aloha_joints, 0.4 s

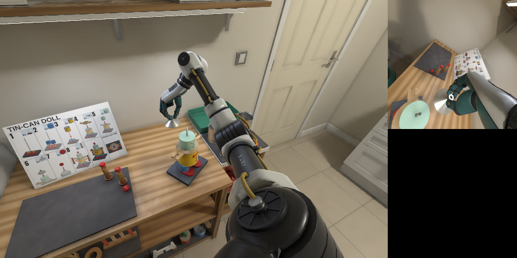R joints 47 50 74 77 -107 -51, 492 -477 1088, -2 4 -100, 59 81 2, 7, tips 15 36 125, 24 58 125, 6 58 125, -11 43 58, -22 41 53. Torso joints 397. Base. Head -51 39. Camera 51 -73 1510, 48 -60 -64, -78 -63 1
[0.818, 0.865, 1.286, 1.350, -1.861, -0.893, 0.07, 0.015, 0.036, 0.125, 0.024, 0.058, 0.125, 0.006, 0.058, 0.125, -0.011, 0.043, 0.058, -0.022, 0.041, 0.053, 0.397, 0.000, 0.000, 0.000, -0.890, 0.682]

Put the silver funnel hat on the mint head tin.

[0.799, 0.945, 1.311, 1.411, -1.889, -0.915, 0.00, 0.016, 0.043, 0.122, 0.023, 0.054, 0.124, 0.006, 0.055, 0.124, -0.011, 0.043, 0.057, -0.021, 0.041, 0.053, 0.397, 0.000, 0.000, 0.000, -0.889, 0.682]
